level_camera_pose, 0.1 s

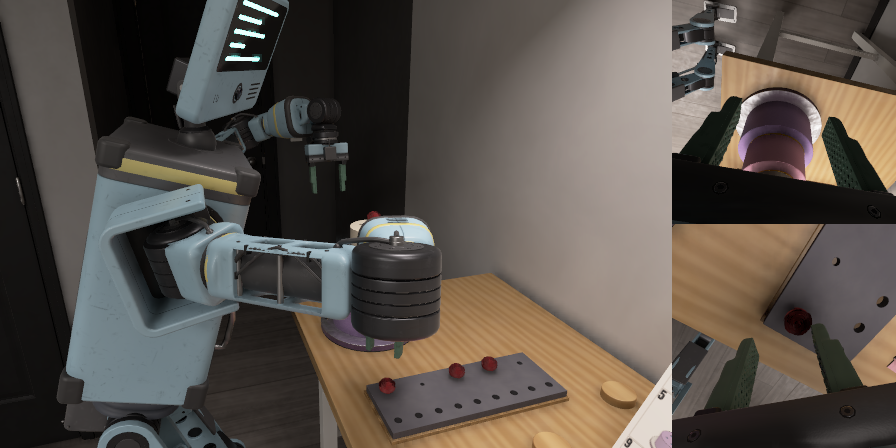R 85 506 750, 0 100 0, 88 0 -47, 46. L -24 323 1244, 4 99 -15, 96 0 29, 70. Base. Camera 1478, 0 33 95, 100 1 0
R521626438500600500588500453046 L494581561504599485596500529070 B500500500

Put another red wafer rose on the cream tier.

R523633433500600500588500453046
